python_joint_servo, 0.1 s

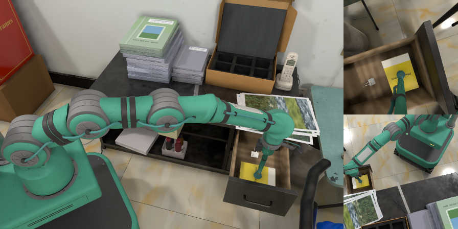R joints 21 68 16 30 -22 79 10, 762 -269 59, 0 0 -100, -80 -59 0, 0. Torso joints 124. Camera 180 -613 994, 34 62 -71, 87 -49 -1
arm.servo_j([0.366, 1.178, 0.276, 0.526, -0.389, 1.372, 0.180])
arm.gripper.move(0.000)
torso.move(0.124)

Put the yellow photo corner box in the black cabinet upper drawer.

arm.servo_j([0.366, 1.196, 0.275, 0.518, -0.384, 1.359, 0.185])
